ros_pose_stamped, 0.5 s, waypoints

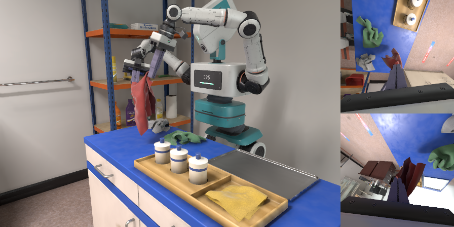R 555 -63 249, 50 64 -58, -86 45 -23, 2. L 535 56 313, 27 -25 -93, 91 39 15, 2. Base. Camera 1114 934 404, -59 -77 -24, -79 61 -1
right_pose: {position: {x: 0.5550, y: -0.0633, z: 0.2486}, orientation: {x: -0.505, y: 0.733, z: 0.140, w: 0.435}}
right_gripper: {position: 0.0017}
left_pose: {position: {x: 0.5347, y: 0.0561, z: 0.3133}, orientation: {x: 0.549, y: 0.814, z: -0.029, w: 0.184}}
left_gripper: {position: 0.0019}
base: {forward: 0.0000, left: 0.0000, turn_left: 0.000}

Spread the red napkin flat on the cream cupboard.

right_pose: {position: {x: 0.5404, y: -0.0700, z: 0.2681}, orientation: {x: -0.587, y: 0.740, z: 0.074, w: 0.319}}
right_gripper: {position: 0.0003}
left_pose: {position: {x: 0.5317, y: 0.0710, z: 0.3068}, orientation: {x: 0.624, y: 0.763, z: -0.019, w: 0.168}}
left_gripper: {position: 0.0049}
base: {forward: 0.0001, left: 0.0000, turn_left: 0.000}
